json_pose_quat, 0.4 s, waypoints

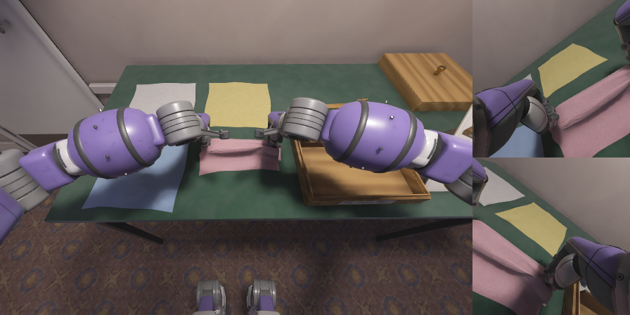R 498 -110 845, -1 0 -100, 100 3 -1, 0, tips 16 40 124, 22 51 126, 3 46 125, -12 47 121. L 493 92 845, 0 0 -100, -100 -2 0, 0, tips 15 -40 123, 22 -46 124, 2 -47 125, -12 -47 122. Base. Head 0 58. Camera 156 0 1295, 53 0 -85, 0 -100 0
{"right": {"position": [0.498, -0.110, 0.845], "rotation": [0.004, -0.698, -0.716, 0.003], "gripper": 0.000, "thumb": [0.016, 0.040, 0.124], "index": [0.022, 0.051, 0.126], "middle": [0.003, 0.046, 0.125], "ring": [-0.012, 0.047, 0.121]}, "left": {"position": [0.493, 0.092, 0.845], "rotation": [0.002, 0.716, -0.698, -0.001], "gripper": 0.000, "thumb": [0.015, -0.040, 0.123], "index": [0.022, -0.046, 0.124], "middle": [0.002, -0.047, 0.125], "ring": [-0.012, -0.047, 0.122]}, "base": [0.000, 0.000, 0.000], "head": [-0.001, 1.013]}

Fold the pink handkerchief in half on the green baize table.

{"right": {"position": [0.530, -0.109, 0.822], "rotation": [0.003, -0.698, -0.716, 0.002], "thumb": [0.019, 0.067, 0.112], "index": [0.019, 0.031, 0.117], "middle": [0.005, 0.038, 0.120]}, "left": {"position": [0.525, 0.093, 0.823], "rotation": [0.001, 0.716, -0.698, 0.000], "thumb": [0.018, -0.063, 0.112], "index": [0.018, -0.031, 0.117], "middle": [0.005, -0.039, 0.121]}}
